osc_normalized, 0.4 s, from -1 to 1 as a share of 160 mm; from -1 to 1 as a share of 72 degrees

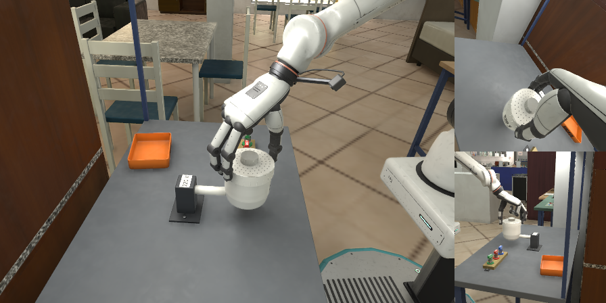R 593 13 156, 0 0 -100, 91 40 0, 106, tips 21 2 177, 35 129 178, 9 130 178, -14 61 79, -31 59 72. Base. Camera 700 584 563, -8 -83 -55, -100 8 3

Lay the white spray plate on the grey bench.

[0.001, 0.001, 0.003, 0.000, -0.001, 0.434, -0.34, 0.007, -0.004, 0.000, -0.007, -0.001, 0.000, 0.000, 0.000, 0.000, 0.000, 0.000, 0.000, 0.000, 0.000, 0.000, 0.000, 0.000, 0.000]
